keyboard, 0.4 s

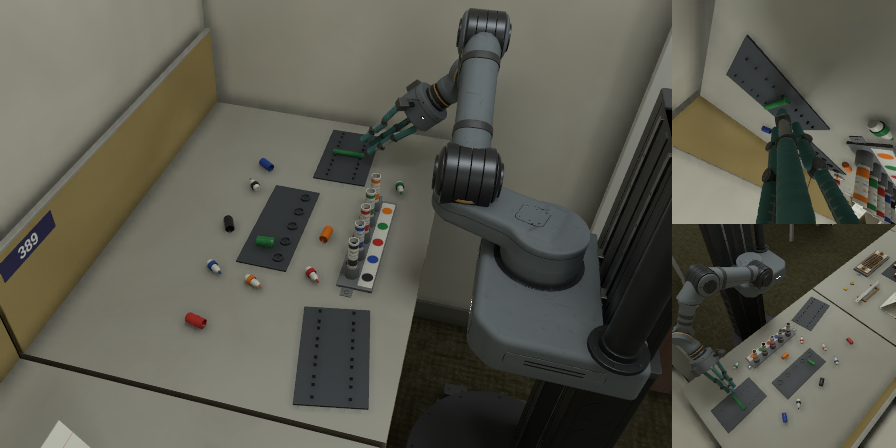R 115 893 1314, -70 71 11, 69 70 -16, 24. Base. Camera 1705, 2 66 75, 100 -3 0

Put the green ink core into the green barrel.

> f6 w10 i2 e1 j4
